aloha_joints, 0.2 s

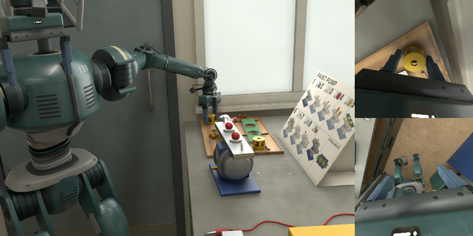R joints 155 37 -112 103 -37 100 -119, 320 -148 425, 0 0 -100, 0 -100 0, 110. L joints 88 128 -109 77 -84 71 131, 27 722 29, 0 0 -100, -8 100 0, 59. Torso joints 410. Base. Camera 1057 -465 558, -69 65 -31, 70 71 -6
[1.535, 2.242, -1.897, 1.337, -1.459, 1.231, 2.291, 0.54, 2.700, 0.639, -1.946, 1.800, -0.648, 1.742, -2.074, 1.00, 0.410, 0.000, 0.000, 0.000]

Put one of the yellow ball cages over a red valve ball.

[1.535, 2.242, -1.898, 1.336, -1.459, 1.230, 2.291, 0.37, 2.700, 0.639, -1.947, 1.800, -0.647, 1.742, -2.074, 1.00, 0.410, 0.000, 0.000, 0.000]
